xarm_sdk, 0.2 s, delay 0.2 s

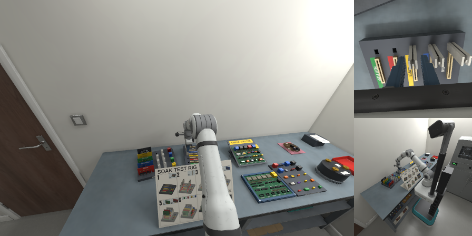R 709 -58 100, 0 0 -100, 100 -9 0, 26. Base. Camera 14 136 791, 86 -13 -49, -15 -99 0
arm.set_servo_cartesian([708.7, -57.8, 99.6, 179.8, 0.1, 84.7])
arm.set_gripper_position(198)
base.move(0.0, 0.0, 0.0)

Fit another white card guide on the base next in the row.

arm.set_servo_cartesian([712.8, -13.6, 134.4, 180.0, -0.2, 86.9])
